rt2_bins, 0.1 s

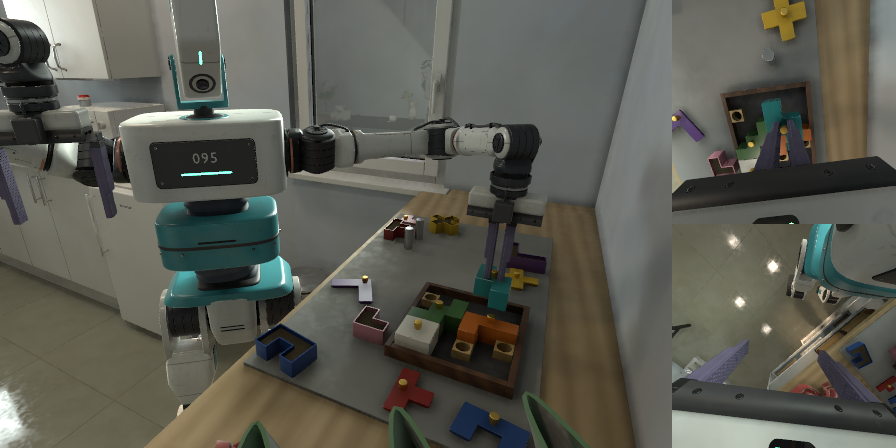R 285 -215 304, 0 0 -100, 0 100 0, 128. L 348 552 139, 0 0 -100, 63 78 0, 13. Base. Camera 983 119 537, -91 16 -38, 18 98 -1

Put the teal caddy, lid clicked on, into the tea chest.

0 128 128 128 128 128 128 0 146 119 128 128 128 128 254 128 128 128
